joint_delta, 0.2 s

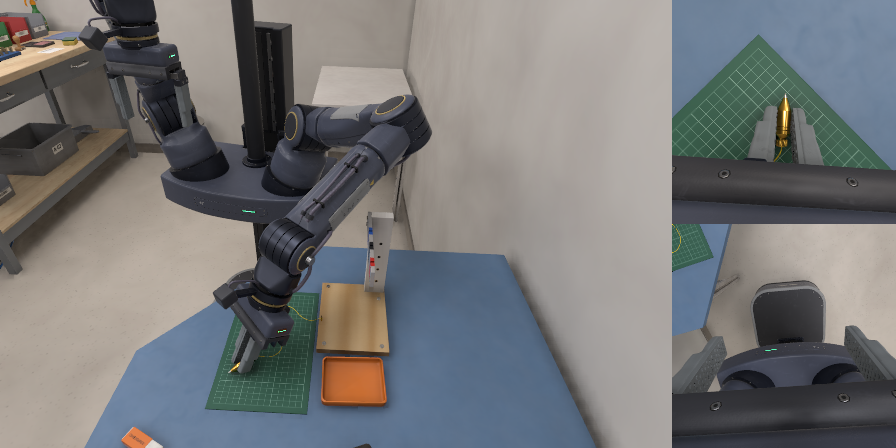R joints -47 24 -4 77 -13 94 44, 377 4 333, 0 0 -100, 0 -100 0, 110. L joints 40 56 49 83 -59 43 -16, 618 245 20, 36 -28 -89, -61 -79 0, 13. Torso joints 512. Camera 979 479 598, -79 -18 -58, -24 97 3

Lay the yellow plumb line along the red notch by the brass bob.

L503464511510520511517488
